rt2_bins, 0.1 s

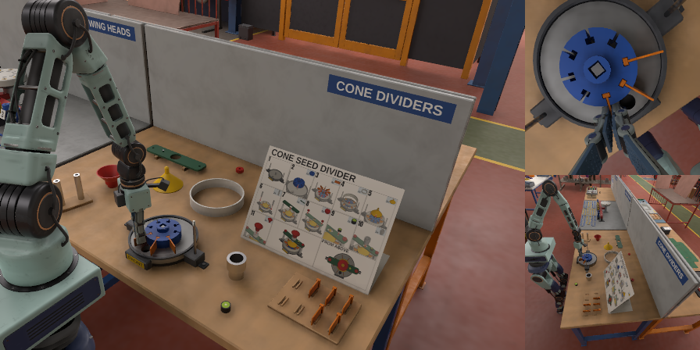R 347 77 910, 0 0 -100, -40 -92 0, 2. Base. Camera -275 -724 1714, 72 46 -52, 56 -83 5

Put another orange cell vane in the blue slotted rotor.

0 128 128 128 128 128 128 220 128 128 128
